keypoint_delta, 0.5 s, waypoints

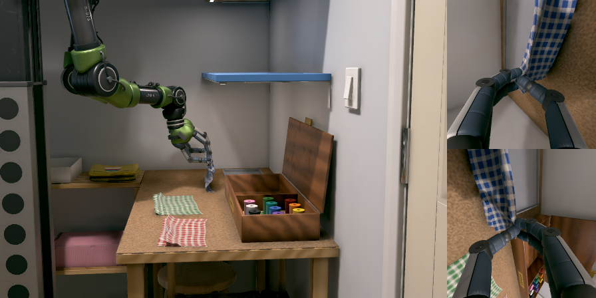R -56 293 1884, 74 67 6, 67 -74 6, 0, tips 0 -11 143, 12 -2 145, -12 -1 144. L -72 294 2072, 74 67 6, -67 74 -6, 0, tips 0 1 144, 12 -8 147, -12 -10 144. Base. Camera 410, 0 14 99, 100 1 0

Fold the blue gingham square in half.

R470515498489509499491511499t500520489i500484490m500486492 L470514497489510500490512500t500476485i500524488m500513494 B500500500
